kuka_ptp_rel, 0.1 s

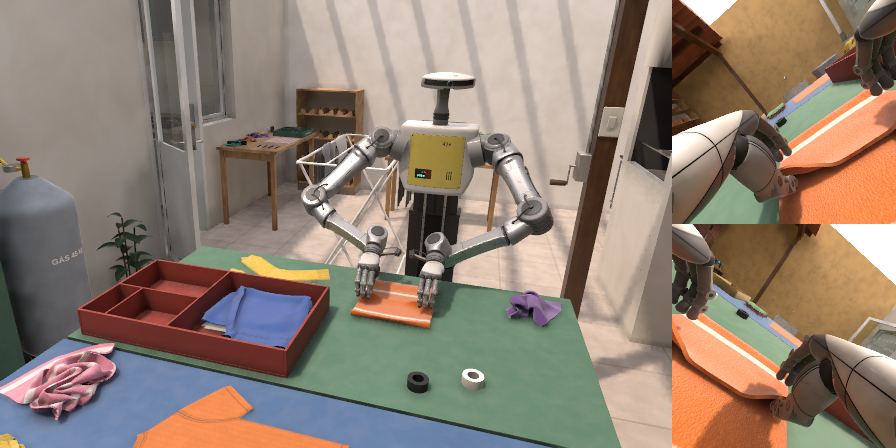R joints 42 43 -77 101 -18 -65 99, 678 -137 835, 46 1 -89, 89 0 46, 29, tips 15 28 134, 25 73 135, 6 73 135, -11 74 131. L joints 60 34 -99 98 -9 -75 116, 678 49 835, 46 0 -89, -89 -1 -46, 29, tips 15 -28 134, 25 -73 135, 7 -74 135, -11 -74 131. Torso joints 749. Base. Camera 2060 161 1595, -90 -27 -34, -29 96 2

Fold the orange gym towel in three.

R: PTP_REL {A1 0.21, A2 0.66, A3 0.23, A4 1.88, A5 1.69, A6 -1.11, A7 -1.04}
R: GRIP(29.1)
L: PTP_REL {A1 0.37, A2 0.63, A3 0.64, A4 1.87, A5 2.04, A6 -0.65, A7 -0.98}
L: GRIP(30.1)
